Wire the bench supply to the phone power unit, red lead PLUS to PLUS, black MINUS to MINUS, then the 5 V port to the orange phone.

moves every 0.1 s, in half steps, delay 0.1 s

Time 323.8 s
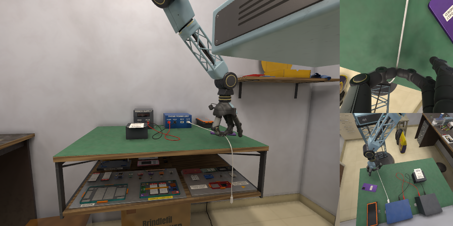C507 R568555444504600506588494548000t500489659i530594676m500509661r470594676e493402405

R508498491t500505497m500492495
R508498490i500501500m500492496r500501500
R508498490i500503499r500503499
R508500490t500504497i500504498m500493496r500504498
R508500490i500505498r500504498
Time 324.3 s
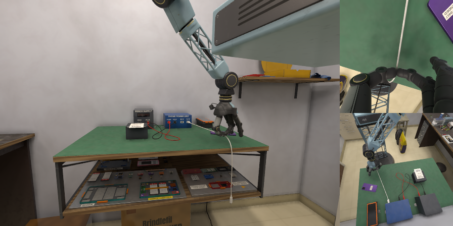C507 R568555443503600506588494548000t500489659i530596676m500509661r470596676e494401405

Ri500505498r500505498
Ri500504498r500504498
Ri500503498r500503498
Rr500502498
Ri500502499r500502499
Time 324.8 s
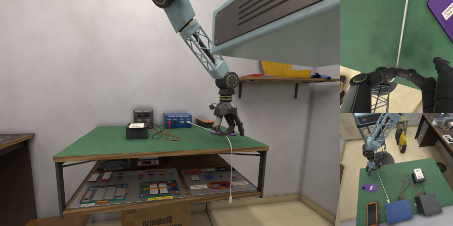C507 R569555443503600506588494548000t500489659i530603672m500509661r470602672e494401405

Ri500502499r500502499
R504500493r500502499
R501500496
R498502500
R497502503
R497502505
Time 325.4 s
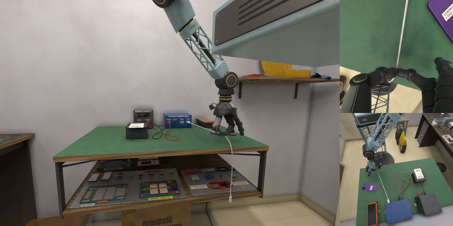C507 R568555444504600506588494548000t500489659i530604672m500509661r470605671e494401405

R497500505
R497500503i500501499
R497500503
hold
hold
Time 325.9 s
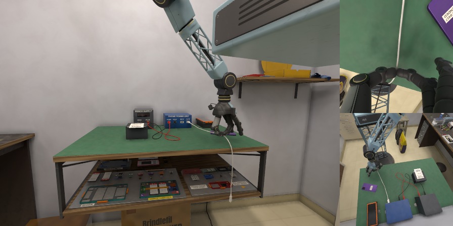C507 R567555445504600505588494547000t500489659i530605671m500509661r470605671e494401406

hold
Rt500504498i500501499m500494497r500502499
Rt500503498i500504498m500495497r500504498
Ri500506497r500506497
Ri500507496r500507496
Ri500506496m500496498r500506496
Ri500505496r500505496
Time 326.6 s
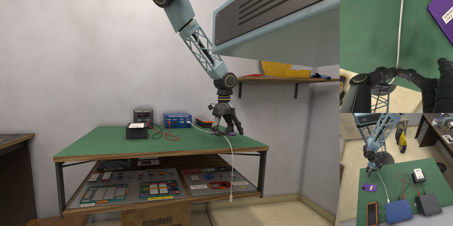C507 R567555445504600506588494547000t500489659i530611667m500509661r470612667e494401406

Ri500505497r500505496
Ri500504497r500504497
Ri500503498r500503498
Ri500503497r500502498
Rr500502499
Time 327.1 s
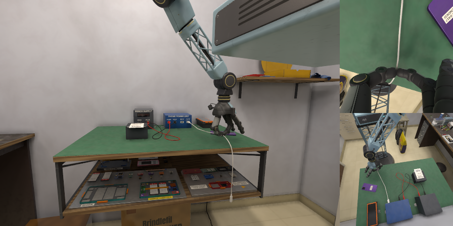C507 R567555445504600506588494547000t500489659i530616665m500509661r470618663e494401406

Ri500506495
R500500498t500502498r500501499
R503500497r500502498
R505500495e498504500
R506500493e498504500
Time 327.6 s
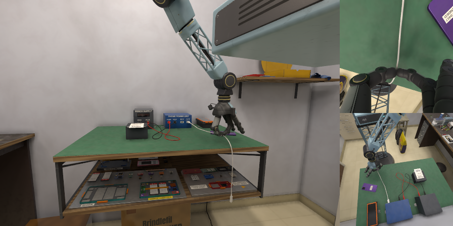C507 R568555445504600506588494548000t500489659i530619662m500509661r470617664e494401406

R506500493e500504500
R506498491e502502500
R506498491
R506498493t500503499
R506500493
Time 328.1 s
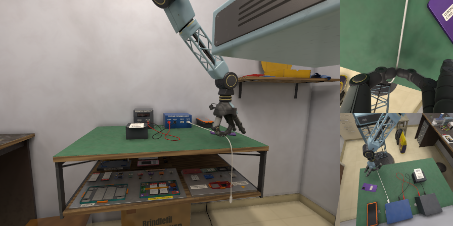C507 R568555444503600506588494548000t500489659i530619662m500509661r470618663e494402405

R506500493
hold
hold
hold
hold
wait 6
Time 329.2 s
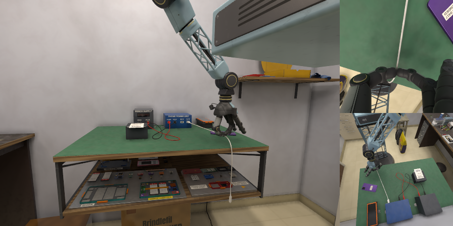C507 R568555444503600506588494548000t500489659i530619662m500509662r470618663e494402406

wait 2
R506500491
hold
R506500491
R506500491
R506500489
hold
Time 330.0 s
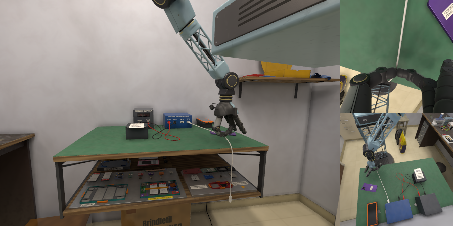C507 R569555442504600505588494548000t500490659i530619662m500508661r470618663e494402406

hold
hold
Ri500503497m500497498
hold
hold
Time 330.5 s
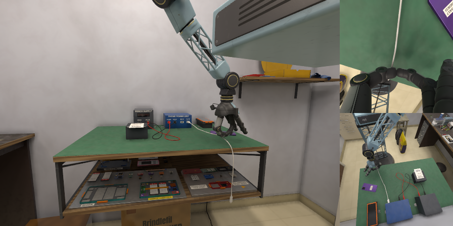C507 R569555442504600505588494548000t500490659i530619662m500509661r470618663e494402406

hold
hold
hold
Rt500501499
hold
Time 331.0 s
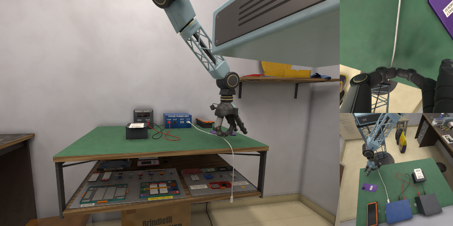C507 R569555442504600506588494548000t500490659i530618663m500509661r470618663e494402406

hold
Rm500497499
R500492502500496500500t500500499i500505496m500498499r500505496
R495474503498486498500t500495499m500504499
R493458505497470495500t500488499i500505496m500511499e487474473
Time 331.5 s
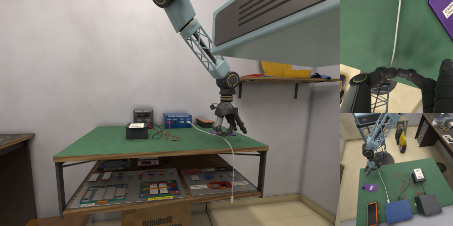C507 R569553443504600505586494551000t500488658i530620661m500510661r470621661e494400405

R491458506497442495500t500485501i500504496m500515499r500504496e480480469
R491466506499422496500t500488500i500503497m500512500e481492473
R493478505500416498500r500503497e485500483
R496490501500420500500m500502500e490510492
R496498501500422500500t500499500r500503497e491516496
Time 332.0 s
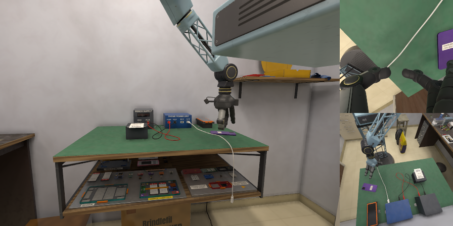C507 R567545444503600507538493592026t500474658i530625657m500524660r470621660e489398399

R497498503500420500500r500503497
R498496502500420500500e490516498
R498496502500418500500t500501500r500503497
R495498503500418500500
R497498503500416500500r500503497e492520500
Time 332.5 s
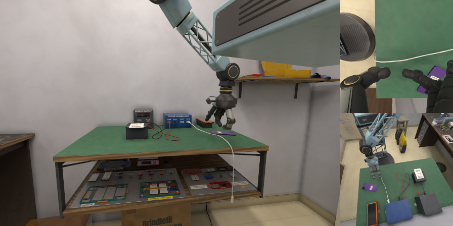C507 R566544444498600507466493594026t500474658i530625657m500524660r470619662e488402399

R498498502500414500500r500503497
R498500500500414498500r500503497e490524498
R498500502500412500500r500507494
R498500502500410500500e494524501
R497500503500410500500
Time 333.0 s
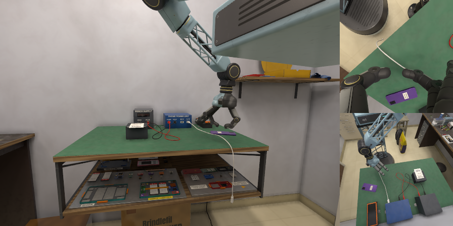C507 R565544445494600503409493542026t500475658i530625657m500524660r470622660e486408399

R498500502500410500500r500503497e490524498
R498500502500408500500
R498502500500408500500e491522496
R498500502500410500500
R498500502500410500500e488520491
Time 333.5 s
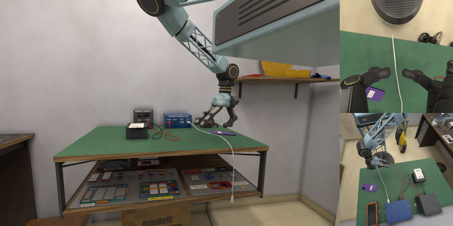C507 R564544445494600498405493469026t500475658i530625657m500524660r470624657e484412398

R500500500500408500500
R498500500500408500500
R500500502502410500500e488516489
R500500502502410500500
R500500500500410498500
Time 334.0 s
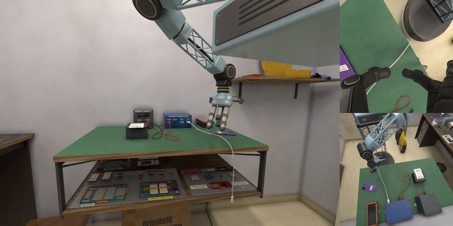C507 R564544445497600494459493409026t500475658i530625657m500524660r470625657e482416396

R498500502500410498500e484514480
R500502500500410500500
R500504500500412500500e490516488
R500504502500414500500
R500506502500416500500e487518485
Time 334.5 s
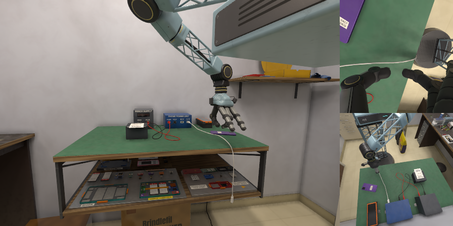C507 R564545445503600494545493411026t500475658i530625657m500524660r470625657e478421392

R500504500500416500500
R502504500500416500500e485514483
R500504502502416500500
R500510502502418500500e485520483
R500514502500418498500e487530483
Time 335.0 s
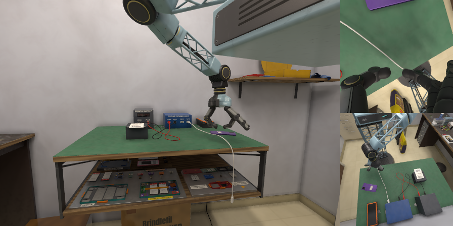C507 R564546446506600498594493466026t500475658i530625657m500524660r470625657e475425388

R500524502500426498500e490534488
R500542500500450500500e495538497
R500558500500474500500
R500558500
R500550498502498500500
